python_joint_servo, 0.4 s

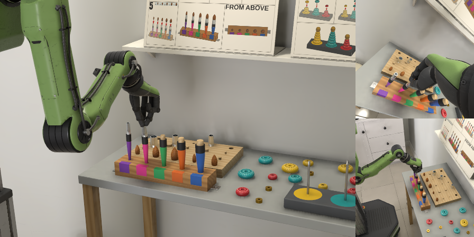R joints -7 7 122 -78 11, 434 -192 170, 2 0 -100, 99 -14 2, 0, tips 15 40 124, 24 50 125, 6 48 123, -10 41 64. Torso joints 862. Base. Camera -969 -985 707, 85 42 -31, 43 -90 -3
arm.servo_j([-0.117, 0.115, 2.137, -1.368, 0.194])
arm.gripper.move(0.000)
arm.move_thumb(0.015, 0.040, 0.124)
arm.move_index(0.024, 0.050, 0.125)
arm.move_middle(0.006, 0.048, 0.123)
arm.move_ring(-0.010, 0.041, 0.064)
torso.move(0.862)
base.move(0.000, 0.000, 0.000)

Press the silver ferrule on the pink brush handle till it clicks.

arm.servo_j([-0.123, 0.114, 2.132, -1.375, 0.184])
arm.move_thumb(0.017, 0.059, 0.117)
arm.move_index(0.020, 0.039, 0.121)
arm.move_middle(0.005, 0.040, 0.121)
arm.move_ring(-0.010, 0.041, 0.060)
torso.move(0.860)
